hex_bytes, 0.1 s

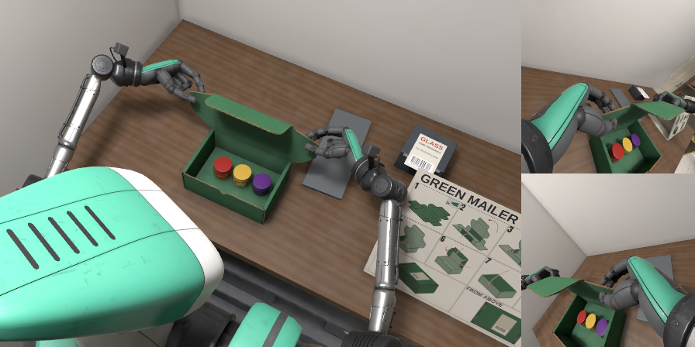R 164 925 651, -87 39 30, 33 1 95, 12, tips 15 31 124, 24 58 126, 6 60 125, -10 40 66, -22 39 60. L -111 924 780, 76 38 -52, -56 1 -83, 13, tips 15 -31 124, 24 -60 125, 6 -60 125, -10 -40 66, -22 -39 60. Base. Camera 1124, 4 85 52, 100 -5 0

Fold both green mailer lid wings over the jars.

7FE80680E800800800F648018108008017DA8018007EB8018008008008008008008027FE81B800800800F118017F1800800815801800815801800800800800800800800800800
